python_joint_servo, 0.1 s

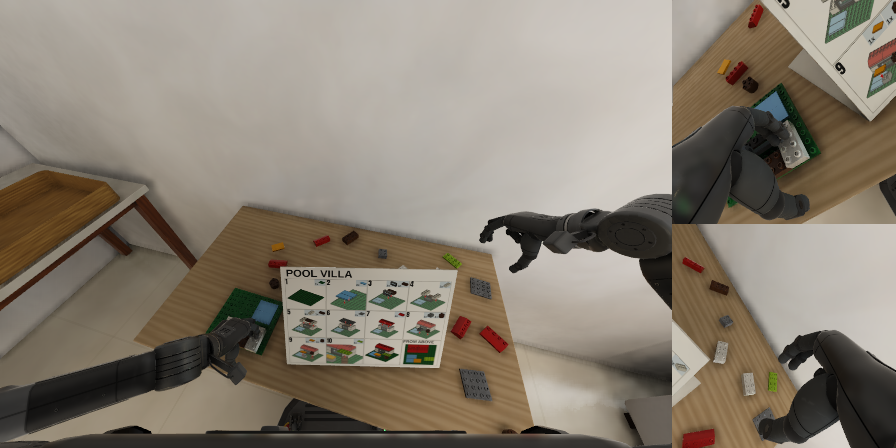R joints -6 67 20 126 69 -77 12, 369 -372 312, 1 0 -100, 97 26 1, 69, tips 15 5 125, 24 89 126, 6 89 125, -10 40 66, -22 39 59. L joints 7 70 -62 131 8 -52 62, 233 244 60, -13 3 -99, -95 28 13, 69, tips 15 -5 124, 24 -88 125, 7 -88 125, -10 -39 63, -21 -39 58. Torso joints 374. Base. Head 0 47. Camera 70 -1 726, 68 0 -73, 0 -100 0
right.servo_j([-0.108, 1.162, 0.347, 2.197, 1.212, -1.345, 0.213])
right.gripper.move(0.069)
right.move_thumb(0.015, 0.005, 0.125)
right.move_index(0.024, 0.089, 0.126)
right.move_middle(0.006, 0.089, 0.125)
right.move_ring(-0.010, 0.040, 0.066)
right.move_little(-0.022, 0.039, 0.059)
left.servo_j([0.118, 1.229, -1.079, 2.290, 0.138, -0.899, 1.091])
left.gripper.move(0.069)
left.move_thumb(0.015, -0.005, 0.124)
left.move_index(0.024, -0.088, 0.125)
left.move_middle(0.007, -0.088, 0.125)
left.move_ring(-0.010, -0.039, 0.063)
left.move_little(-0.021, -0.039, 0.058)
torso.move(0.374)
base.move(0.000, 0.000, 0.000)
head.move(0.000, 0.820)

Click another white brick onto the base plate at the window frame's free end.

right.move_thumb(0.015, 0.005, 0.124)
right.move_index(0.024, 0.088, 0.126)
left.servo_j([0.111, 1.211, -1.085, 2.255, 0.131, -0.882, 1.086])
left.move_middle(0.007, -0.089, 0.125)
left.move_ring(-0.010, -0.039, 0.065)
left.move_little(-0.021, -0.039, 0.060)
